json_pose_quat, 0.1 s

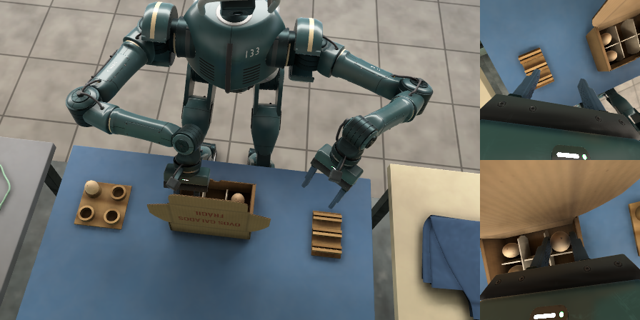R 528 -64 79, 49 0 -87, 0 -100 0, 37. L 480 273 160, 33 -25 -91, -58 -82 1, 75. Base. Camera 959 85 1189, -47 -2 -88, -11 99 4
{"right": {"position": [0.528, -0.064, 0.079], "rotation": [0.001, -0.967, -0.001, -0.254], "gripper": 0.037}, "left": {"position": [0.480, 0.273, 0.160], "rotation": [0.069, 0.932, -0.294, 0.200], "gripper": 0.075}, "base": [0.000, 0.000, 0.000]}

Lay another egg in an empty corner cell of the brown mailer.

{"right": {"position": [0.528, -0.064, 0.062], "gripper": 0.034}}
